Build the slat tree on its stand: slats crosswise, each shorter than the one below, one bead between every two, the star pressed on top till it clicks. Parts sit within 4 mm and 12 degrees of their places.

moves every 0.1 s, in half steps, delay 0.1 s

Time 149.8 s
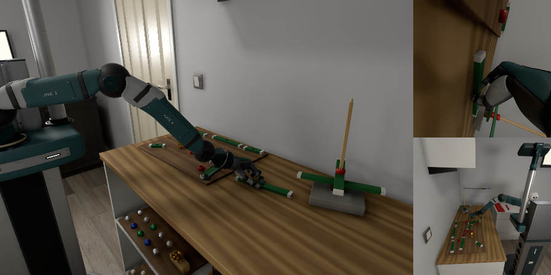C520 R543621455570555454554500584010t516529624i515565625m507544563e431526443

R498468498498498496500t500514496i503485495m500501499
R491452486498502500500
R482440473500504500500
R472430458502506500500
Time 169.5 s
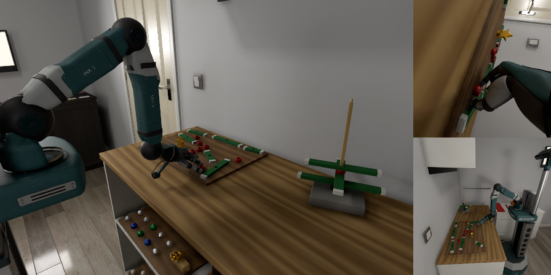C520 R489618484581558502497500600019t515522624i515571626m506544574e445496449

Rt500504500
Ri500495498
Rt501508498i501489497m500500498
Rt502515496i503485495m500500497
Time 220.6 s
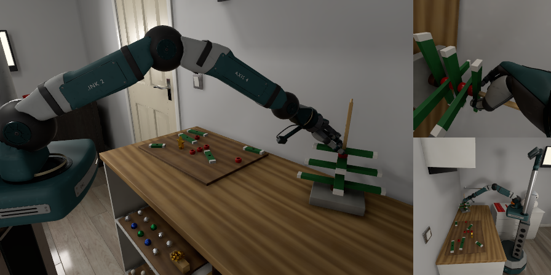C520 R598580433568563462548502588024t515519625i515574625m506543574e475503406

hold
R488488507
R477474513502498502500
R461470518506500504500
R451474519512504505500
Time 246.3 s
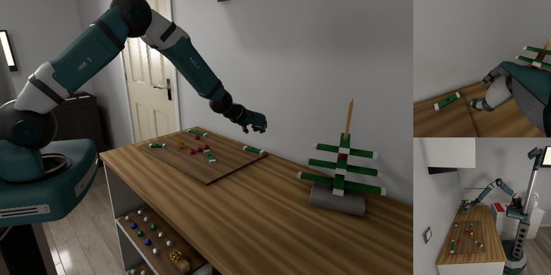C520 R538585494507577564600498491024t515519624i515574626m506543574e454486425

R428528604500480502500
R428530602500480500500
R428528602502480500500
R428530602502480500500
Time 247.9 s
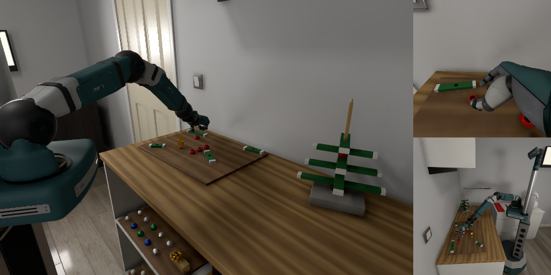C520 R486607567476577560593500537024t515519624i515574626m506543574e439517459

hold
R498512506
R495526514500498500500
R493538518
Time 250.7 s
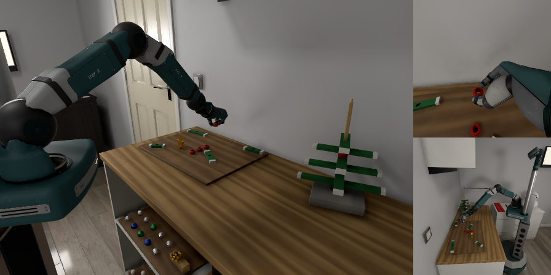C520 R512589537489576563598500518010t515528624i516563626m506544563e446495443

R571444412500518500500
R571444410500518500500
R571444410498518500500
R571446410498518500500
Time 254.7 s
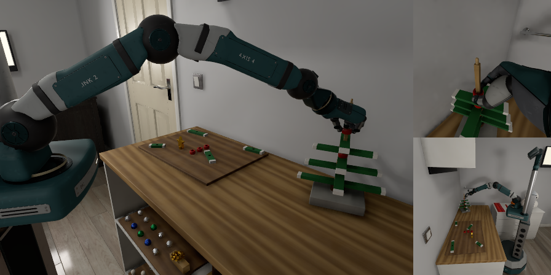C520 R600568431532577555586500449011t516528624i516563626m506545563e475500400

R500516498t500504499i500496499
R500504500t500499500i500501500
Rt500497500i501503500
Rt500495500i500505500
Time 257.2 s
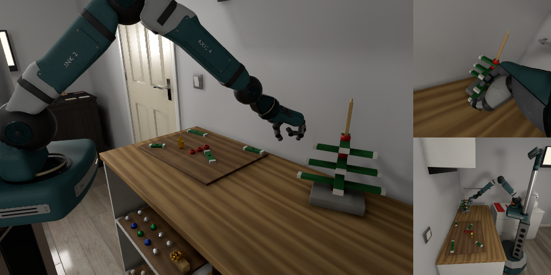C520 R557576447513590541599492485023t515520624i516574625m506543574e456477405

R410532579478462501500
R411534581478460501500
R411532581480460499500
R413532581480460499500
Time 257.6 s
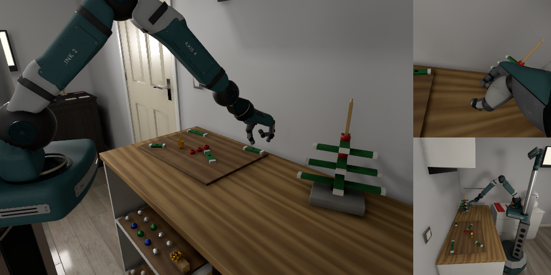C520 R538583463504596528599492514023t515520624i516574625m506543574e451475412

R416530575482462499500
R433524560486470499500
R454516543490478499500
R475508523
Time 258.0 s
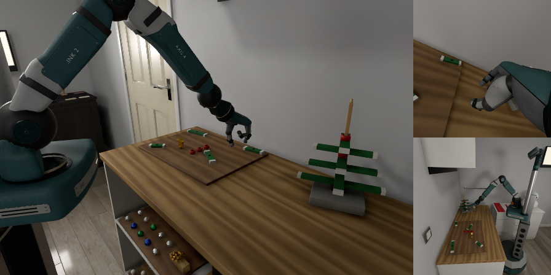C520 R524588474500598518593493537023t515520624i516574625m506543574e447475417

R491502511
hold
R500500502500500500500
hold
B500500495
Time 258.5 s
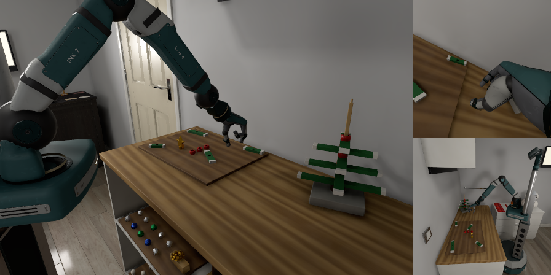C520 R523589475500599517592493539023t515520624i516574625m506543574e447476418

B500500487
B500500476
B500500467
R502500498 B500500458
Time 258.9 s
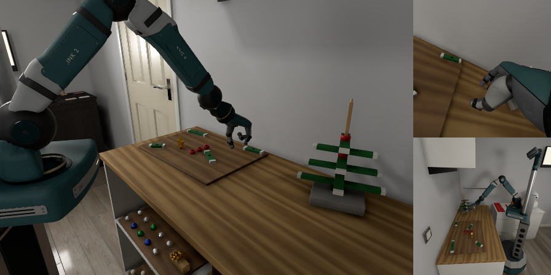C520 R528589467501599517594493533023t515520624i516574625m506543574e449476414

B500500450
R500500498 B500500442
B501500436
R500498498 B501500430
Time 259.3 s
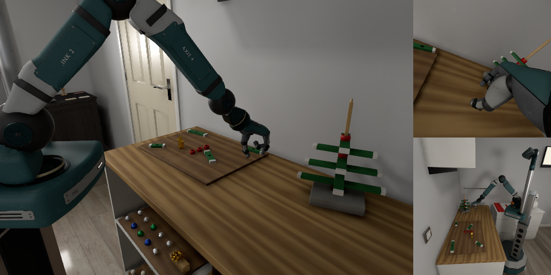C520 R540589442504599517598493517023t515520624i516574625m506543574e453476403

B501500425
R500500498 B500500421
B501500419
B501500418
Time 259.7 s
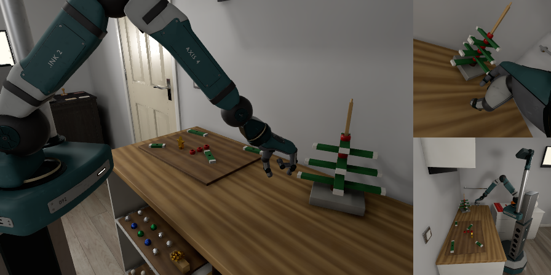C520 R549589404508599515600493493023t515520624i516574625m506543574e455476387

B501500418
B501500418
B501500420
B501500423
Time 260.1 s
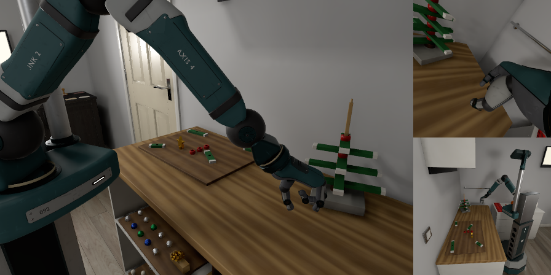C520 R549589364511599513595493470023t515520624i516574625m506543574e454476370

B501500428
B501500433
B500500439
B500500446
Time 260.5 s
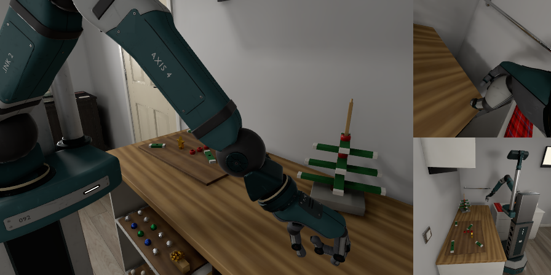C520 R541589332513599511587493451023t515520624i516574625m506543574e450476356

B501501455
R500500500 B501501464
R502500500 B501501473
B500501482
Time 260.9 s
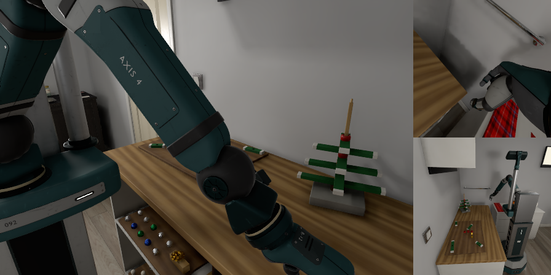C520 R535589314515599509581493442023t515520624i516574625m506543574e446476349

R500500502 B500501491
R500500502 B496501498
B487501501
B475500503
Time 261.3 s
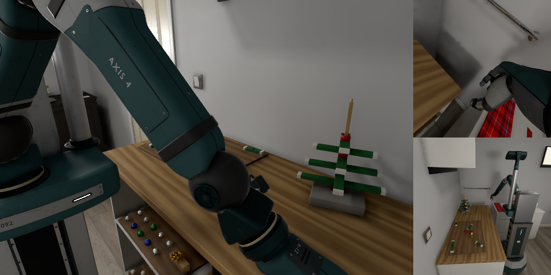C520 R532589312515599509579494439023t515520624i516574625m506543574e444476349

B464500508
B454500509
B446499508
B440499509
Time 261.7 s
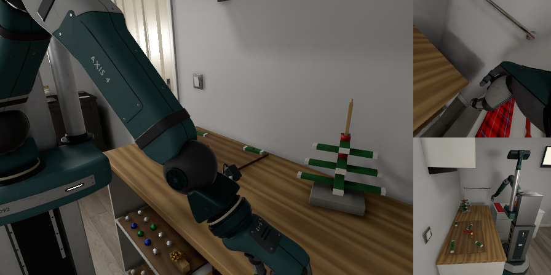C520 R520589327515599509579494440023t515520624i516574625m506543574e432476364

B435499507
B433498506
B433498506
B434498503
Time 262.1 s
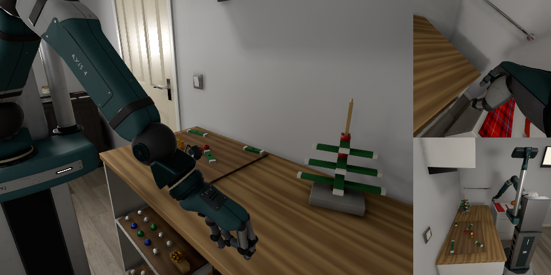C520 R503589351515599509580493440023t515520624i516574625m506543574e415476386

B438498501
B444498500
B452499499
B461499498
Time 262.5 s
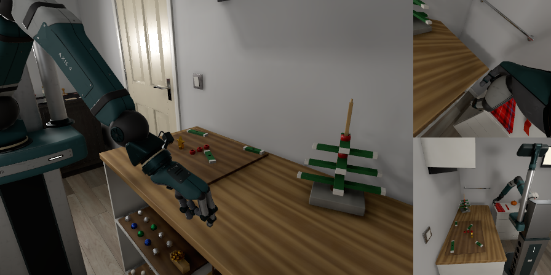C520 R488589370515599509580493441023t515520624i516574625m506543574e400476406

B472499498
B483499498
B493499499
B499499505
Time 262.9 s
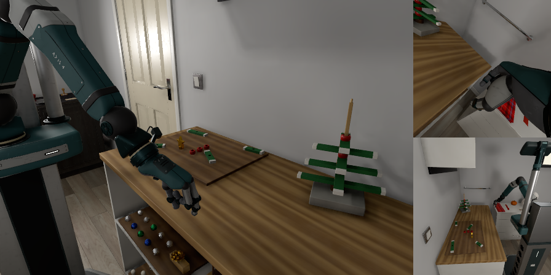C520 R483589377515598509580493441023t515520624i516574625m506543574e395476412

B501499514
B501499525
R500498504 B500499535
B500499544
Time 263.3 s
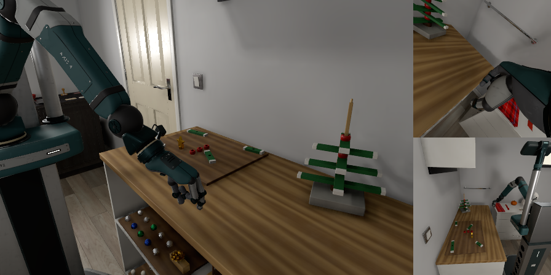C520 R487589387514598510584493446023t515520624i516574625m506543574e397476416

B500499552
B500499559
R500500502 B500499566
B500499571
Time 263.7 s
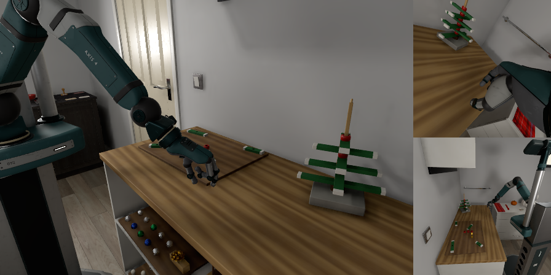C520 R496589414512598512592493461023t515520624i516574625m506543574e402475427

B500499575
R500500500500500500500 B500499578
B500499581
B501499583
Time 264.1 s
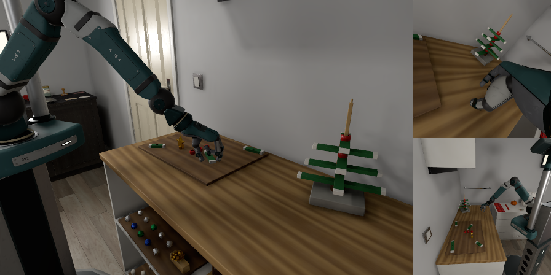C520 R499589452509598515598493484023t515520624i516574625m506543574e404476444

B501499583
B500499582
B500499579
B501499575
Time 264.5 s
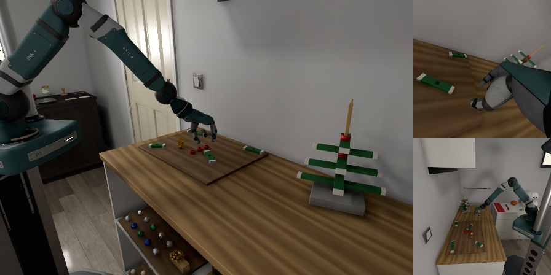C520 R493589492505598517599493508023t515520624i516574625m506543574e403476461

B501499571
B501498566
R498500500 B500498559
B500498552
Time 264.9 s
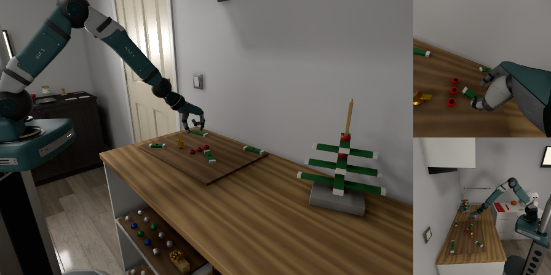C520 R481589522502598517596493527023t515520624i516574625m506543574e399476474

R500500498 B501498543
B501498534
B501498526
R500500500 B501498517
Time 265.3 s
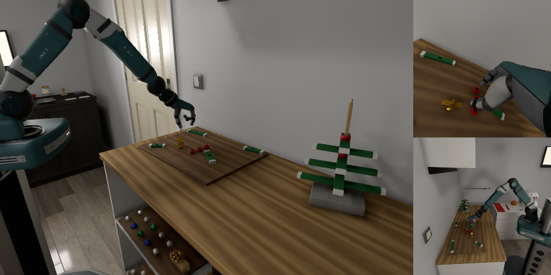C520 R472589538500598517592493537023t515520624i516574625m506543574e396476481

R502500498
hold
hold
hold
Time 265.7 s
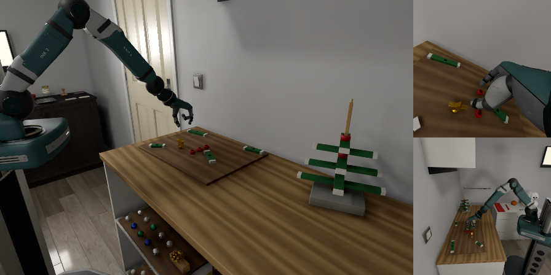C520 R471589539500599517592493539023t515520624i516574625m506543574e396476482

R503506518498496500500 B500500500
R508512540496490498500
R514522567492482498500
R517528589490478497500
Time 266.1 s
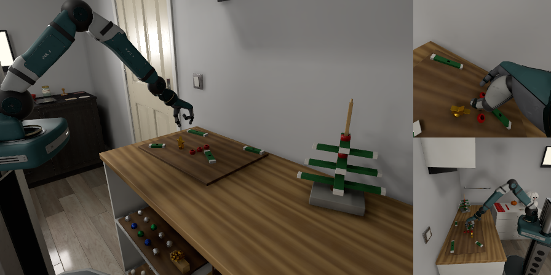C520 R473591547499599514589494545023t515520624i516574625m506543574e398480486

R520534603490476497500
R520534609490474497500
R520534611490474497500
R520534611490474495500
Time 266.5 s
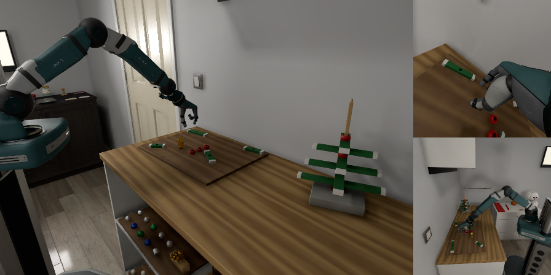C520 R477599569499600505579497561023t515520624i516574625m506543574e404495498

R520534609490476495500
R518532601492478494500
R515524579494484496500
R509516554496488496500
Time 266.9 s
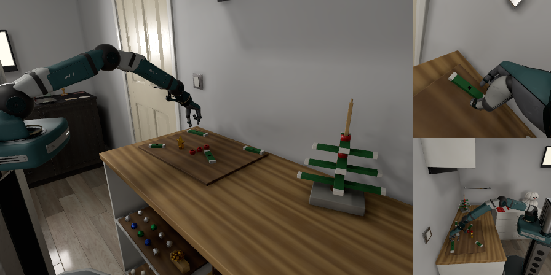C520 R481605589501600498568501573023t515520624i516574625m506543574e407517509

R504508528
hold
hold
hold
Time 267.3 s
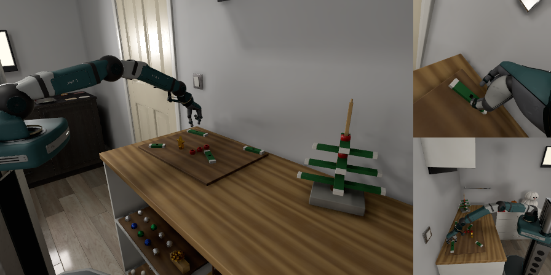C520 R482606593502600497566500575023t515520624i516574625m506543574e407522510

hold
R502522500
R502544500
R502554500
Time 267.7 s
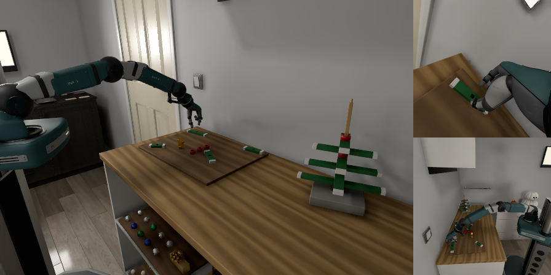C520 R482611593503600498566500575023t515520624i516574625m506543574e407526511

R502544500
R500526500
R500512500t500505500i500496500
Rt500511500i500490500
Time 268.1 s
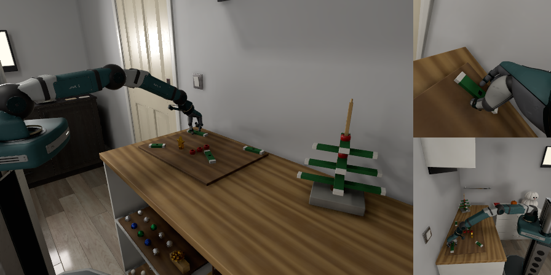C520 R482617593503600498566500575022t515521624i516573625m506543574e408531511

R500502500t500511500i500490500
Rt500504500i500495500
Rt500503499i500497499
Rt501509497i501491497m500500497
Rt501514496i502486496
Ri502487496m500500497
